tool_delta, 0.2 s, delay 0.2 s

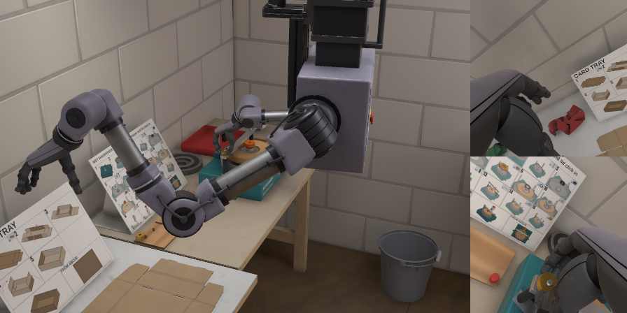R -53 1019 2194, 0 100 -1, -86 1 51, 22, tips 14 28 124, 22 64 125, 5 65 124, -12 43 56, -28 40 51. L -420 675 1271, 0 100 0, 97 0 -23, 96, tips 15 12 123, 26 -105 124, 5 -106 125, -16 -106 122, -40 -102 103. Base. Camera 1202, -1 43 90, 100 1 0

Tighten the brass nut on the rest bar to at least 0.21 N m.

R499503500499500598484t504522493i499491497m500490496r500500500l500500500 L500500500t500500500 B500500500
